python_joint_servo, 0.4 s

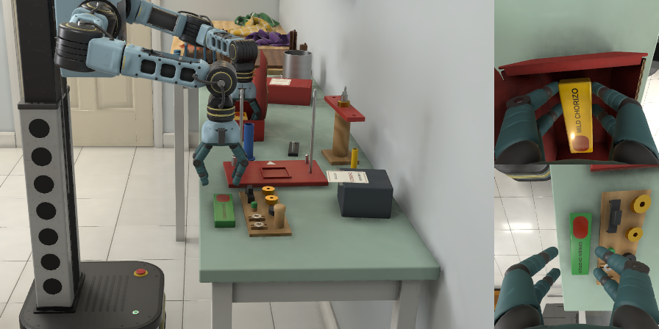R joints 72 95 -83 93 91 -79 -2, 374 -556 88, 0 0 -100, 100 -1 0, 51, tips 18 -34 131, 19 34 131, -19 34 131, -19 -34 131. L joints 69 14 -82 85 69 -90 63, 462 2 37, 0 0 -100, -100 10 0, 40, tips 19 26 131, 19 -30 131, -19 -27 131, -19 29 131. Torso joints 654. Base. Camera 307 -1964 644, 8 93 -35, 100 -8 2
right.servo_j([1.261, 1.663, -1.444, 1.618, 1.585, -1.384, -0.032])
right.gripper.move(0.051)
right.move_thumb(0.018, -0.034, 0.131)
right.move_index(0.019, 0.034, 0.131)
right.move_middle(-0.019, 0.034, 0.131)
right.move_ring(-0.019, -0.034, 0.131)
left.servo_j([1.200, 0.251, -1.435, 1.476, 1.208, -1.574, 1.100])
left.gripper.move(0.040)
left.move_thumb(0.019, 0.026, 0.131)
left.move_index(0.019, -0.030, 0.131)
left.move_middle(-0.019, -0.027, 0.131)
left.move_ring(-0.019, 0.029, 0.131)
torso.move(0.654)
base.move(0.000, 0.000, 0.000)

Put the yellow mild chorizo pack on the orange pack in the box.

right.servo_j([1.260, 1.663, -1.444, 1.623, 1.584, -1.383, -0.026])
right.move_thumb(0.018, -0.033, 0.131)
right.move_index(0.019, 0.033, 0.131)
left.servo_j([1.200, 0.258, -1.434, 1.482, 1.209, -1.576, 1.099])
left.gripper.move(0.025)
left.move_thumb(0.019, 0.018, 0.129)
left.move_index(0.019, -0.016, 0.129)
left.move_middle(-0.019, -0.013, 0.128)
left.move_ring(-0.019, 0.015, 0.128)
